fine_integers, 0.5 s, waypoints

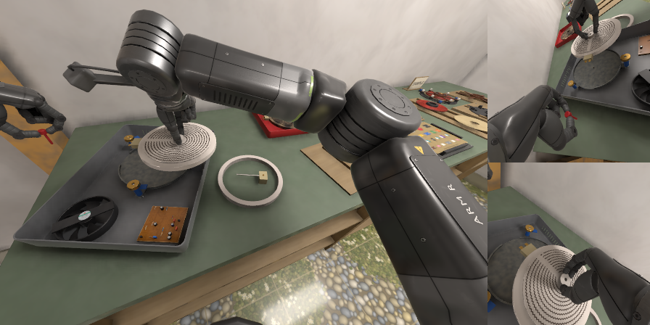R 602 68 134, 2 0 -100, 100 8 2, 19, tips 14 29 124, 23 64 125, 7 63 125, -10 43 56, -22 42 51. L 635 364 132, 0 0 -100, -54 84 0, 2, tips 19 -34 106, 18 -58 109, 7 -45 63, -10 -43 56, -22 -42 51. Base. Head -12 28. Camera 238 -16 386, 69 -18 -70, -19 -98 6
60190,6807,13404,21178,22997,137,1904,1431,2913,12435,2327,6384,12514,670,6251,12530,-1049,4259,5592,-2198,4198,5092,63466,36425,13234,8861,-30117,-34,190,1878,-3438,10628,1824,-5785,10852,653,-4471,6303,-981,-4325,5598,-2193,-4196,5051,0,0,0,-2012,4809

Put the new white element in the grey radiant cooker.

62361,14808,10404,22147,22004,284,403,1665,4598,11958,2248,5498,12232,558,5557,12232,-1070,4284,5556,-2126,4108,5193,63409,36330,13339,8932,-30080,-28,0,1954,-3915,10428,1945,-5268,10506,654,-4479,6304,-1001,-4267,5577,-2159,-4198,5042,13,-43,-3,-2040,4756
